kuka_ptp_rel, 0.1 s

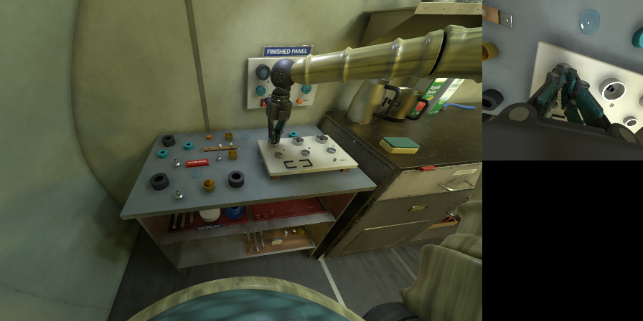R joints 139 44 48 109 -59 -77 49, 682 -226 87, 0 0 -100, 1 -100 0, 8. Torso joints 400. Base. Head -8 40. Camera 134 -12 439, 76 -11 -64, -14 -99 0

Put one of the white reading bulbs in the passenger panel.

PTP_REL {A1 -0.14, A2 0.04, A3 -0.20, A4 0.19, A5 -0.20, A6 0.34, A7 0.07}
GRIP(0.0)
